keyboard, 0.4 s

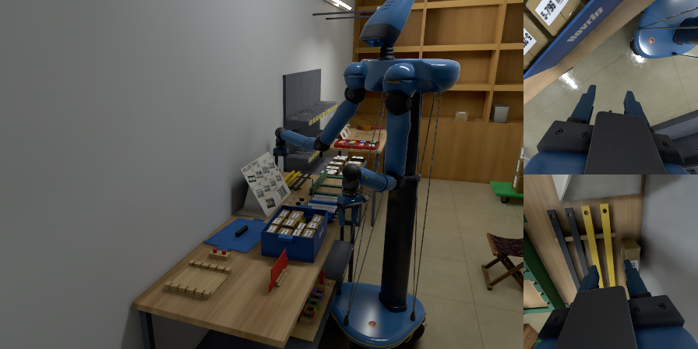R 112 711 2468, 0 100 0, -96 0 28, 47. L 357 700 1531, -2 100 -2, 92 3 39, 53. Base. Camera 1700, -1 30 95, 100 2 0

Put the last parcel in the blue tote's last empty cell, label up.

R> a18 w29 e2
